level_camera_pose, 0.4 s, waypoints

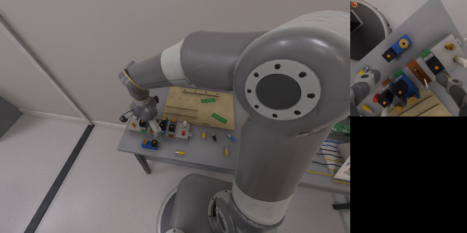R -120 588 356, 0 100 0, -62 0 79, 101, tips 0 -63 176, 30 124 158, 0 61 178, -30 124 157. Camera 731, 0 83 56, 100 0 0
R470647339500600500438500579101t500500500i500500500m500500500r500500500

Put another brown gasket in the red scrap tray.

R471648348500600500491500600101i500501500r500501499
